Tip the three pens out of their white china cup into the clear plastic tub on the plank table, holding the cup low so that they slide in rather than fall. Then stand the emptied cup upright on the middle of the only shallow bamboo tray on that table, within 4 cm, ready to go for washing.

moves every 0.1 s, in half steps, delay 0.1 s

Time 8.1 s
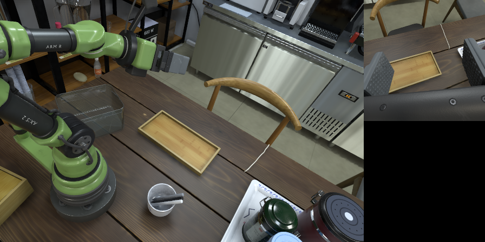C545 R507572363580536547558470424094

hold
R500508497501504502500
R503518493502512503500
R508534494505524504500
R513546498508534504500
R521554512509538506500
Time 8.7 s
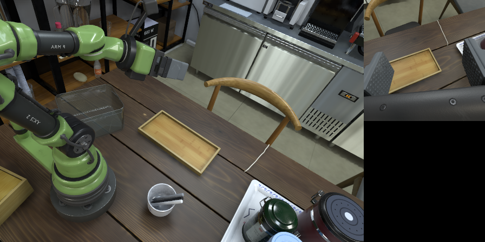C545 R509578363586537536547474415094

R524556527511540505500
R525560543511542505500
R526560555511544505500
R526562558509544506500
R523562554510544508500
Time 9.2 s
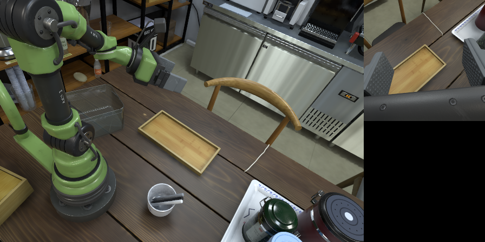C545 R515591373592539510518482403094

R521562544510542508500
R518562529512542506500
R513562508509542506500
R510562486509542506500
R505562465510542508500
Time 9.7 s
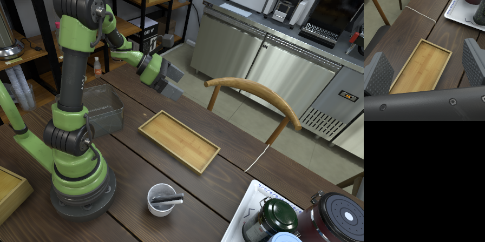C545 R518603377589543486489489401094

R500562444510542508500
R493562424510544508500
R489562410510544508500
R482562401510544508500
R476562395510544508500
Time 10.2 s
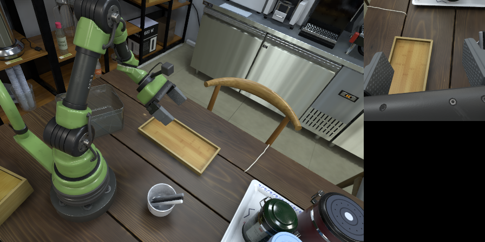C545 R516618358577550460455496411094

R472562397510544508500
R470562401510544508500
R471562413510544508500
R473564423510544508500
R477562438509542506500
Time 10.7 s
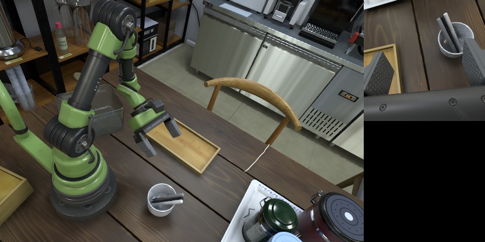C545 R511631340560557443431500428094

R483562451509542506500
R488554465509538506500
R493546476509534506500
R495532486506524505500
R498518494
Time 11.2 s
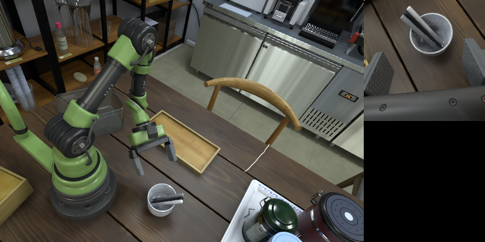C545 R508642332540562433414500449094

hold
hold
hold
R499522498
R498546494
R499570488
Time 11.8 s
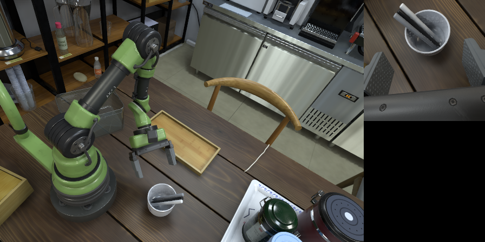C545 R508646332538563433413500450094

R503578483
R507576478
R513568474
R517554469
R518542466
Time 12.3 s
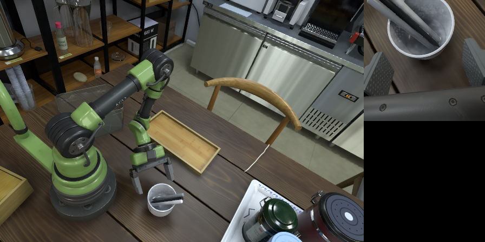C545 R510662326538563432413500450094

R519530465
R519520465
R519512467
R515506473
R510502483
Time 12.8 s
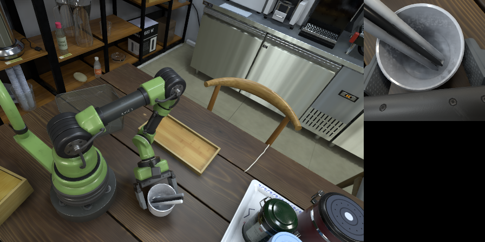C545 R514666319538563433413500450094

R504500492500500500460
R500498497500500500460
R502498499500500500460
R502498499499500498490
R500498500499500498490
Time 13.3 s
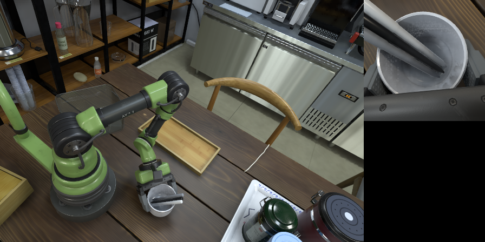C545 R515666318539563433413500450083

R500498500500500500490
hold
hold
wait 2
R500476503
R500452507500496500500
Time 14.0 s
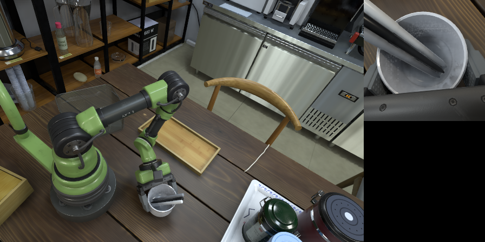C545 R515665318538563433413500450083

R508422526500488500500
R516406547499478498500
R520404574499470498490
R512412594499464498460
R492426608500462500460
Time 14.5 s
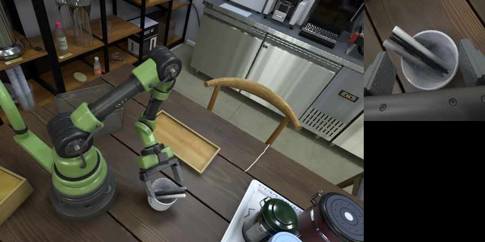C545 R517647329549563440422500437085

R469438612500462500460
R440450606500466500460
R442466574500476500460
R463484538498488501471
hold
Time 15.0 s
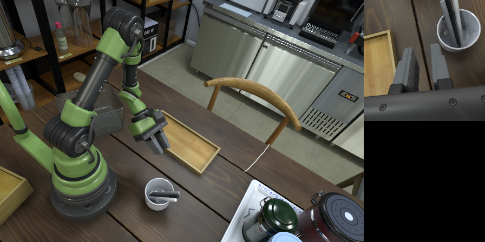C545 R509637348561563451437500422000

hold
hold
R497504492500508500540
R495510482500516500540
R491516470500528500540
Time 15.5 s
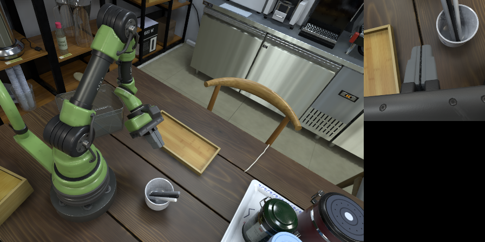C545 R508637347559563449435500424022

R489520464500534500540
R487522460500538500540
R487522460500538500533
R488520465500534500500
R491516472500528500500
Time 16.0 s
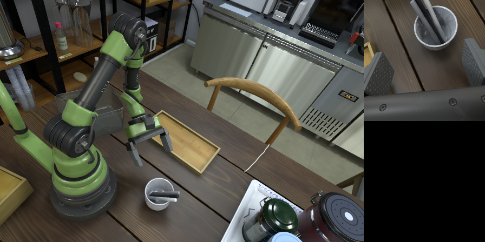C545 R505642338542563434416500446094

R493510483
R497506492
hold
hold
hold
R502522496
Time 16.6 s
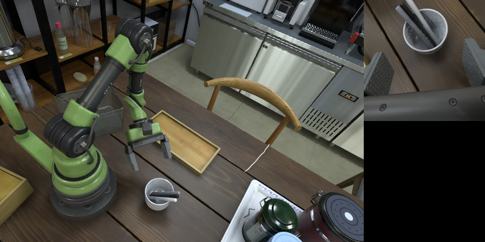C545 R504643337539563432413500450094

R504546495
R506568488
R510578483
R513576476
R515568470
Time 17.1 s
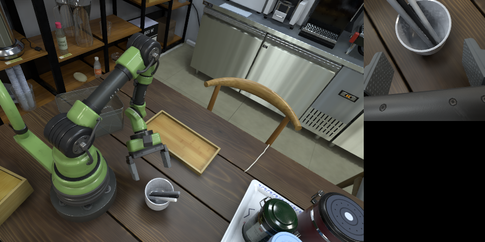C545 R506656334539562432413500450094

R518554466
R519540465
R519528465
R520520466
R519512467
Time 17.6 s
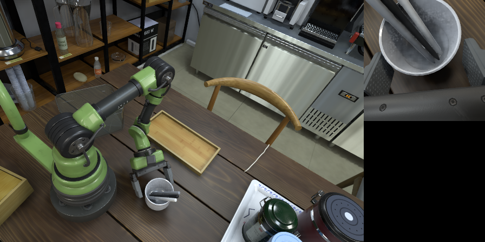C545 R511666325539563432413500450094

R517506471
R509502482
R504500492502500499460
R500498497500500500460
R500498500500500500460
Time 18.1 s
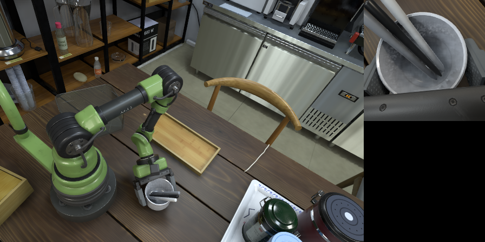C545 R513666322539563433413500450084

R500498500500500500490
R500498500500500500490
R500498500500500500490
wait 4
R501478502
R502456506500498500500
R505426521500490500500
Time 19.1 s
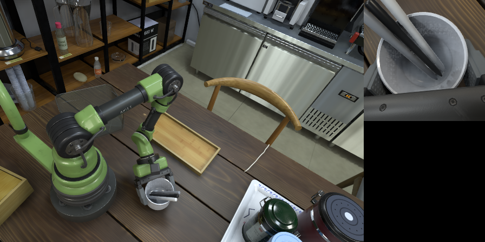C545 R513663323539563433413500450084

R507410539499480498500
R507406563499470498500
R502410584499464498500
R484422596500462500500
R462434600500464500500
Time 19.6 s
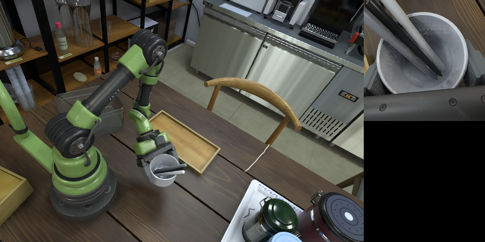C545 R513644337552563443426500433084

R438446592500466500500
R419454583500466500500
R403462570500468503500
R392468558502468506500
R386474550502468510500
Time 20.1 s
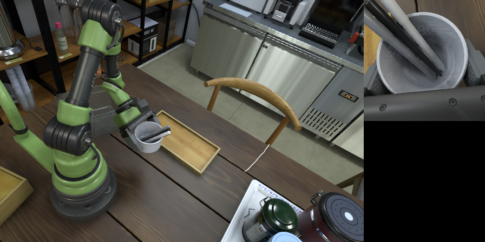C545 R495634354565564458445500416084

R386478546500464514500
R387484547498462518500
R390490552497460519500
R394496564494462519500
R395500573493462517500
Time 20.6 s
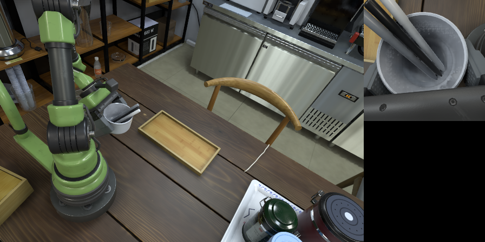C545 R471630365566571476471494404084

R400502580494466516500
R404504579495468513500
R417506573496474512500
R433506561497480509500
R457504540497488507500
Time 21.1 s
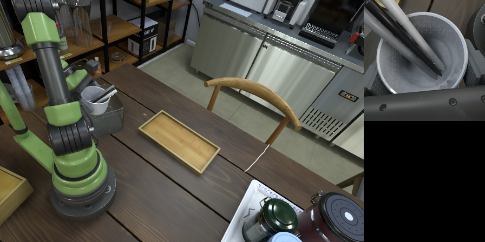C545 R450631382563577487495488401084

hold
hold
hold
hold
R485506503495500511500
R467512506490500521500
